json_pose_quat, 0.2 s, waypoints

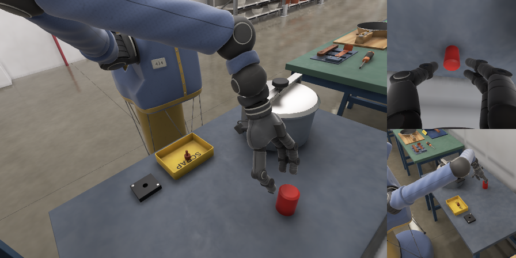R 880 -56 873, 40 9 -91, -21 98 0, 60, tips 0 -42 177, 15 40 178, -15 41 178. Base. Camera 1106 -405 1322, -72 37 -59, 52 85 -10
{"arm": {"position": [0.880, -0.056, 0.873], "rotation": [0.208, -0.105, 0.972, 0.023], "gripper": 0.060, "thumb": [0.000, -0.042, 0.177], "index": [0.015, 0.040, 0.178], "middle": [-0.015, 0.041, 0.178]}, "base": [0.000, 0.000, 0.000]}

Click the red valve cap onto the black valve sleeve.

{"arm": {"position": [0.893, -0.053, 0.850], "rotation": [0.209, -0.102, 0.972, 0.022], "gripper": 0.063, "thumb": [0.000, -0.044, 0.177], "index": [0.015, 0.041, 0.178], "middle": [-0.015, 0.042, 0.178]}}
